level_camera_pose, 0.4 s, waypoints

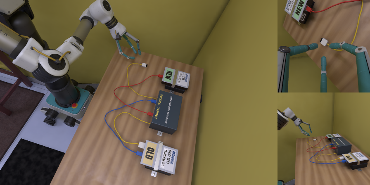R 39 699 633, 60 78 -18, -75 62 22, 36, tips 0 -24 200, 21 12 200, -22 12 200. Camera 781, 7 87 48, 100 -8 0
R510675408560578482425562522036t500500500i500500500m500500500

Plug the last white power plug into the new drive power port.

R514680408560579484424562520036i501500501
